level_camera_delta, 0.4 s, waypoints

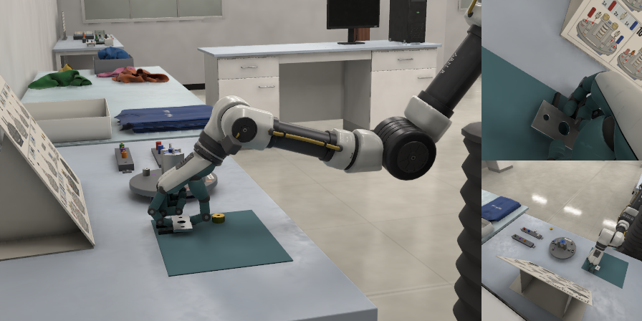R -118 401 1080, 0 100 0, -99 0 -16, 18, tips 17 23 107, 17 69 108, 6 43 74, -10 40 66, -22 39 59. Base. Camera 407, -1 25 97, 100 2 0

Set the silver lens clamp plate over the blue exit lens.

R500500500500499500485t502515495i503486494m500500495r500500495l501500497
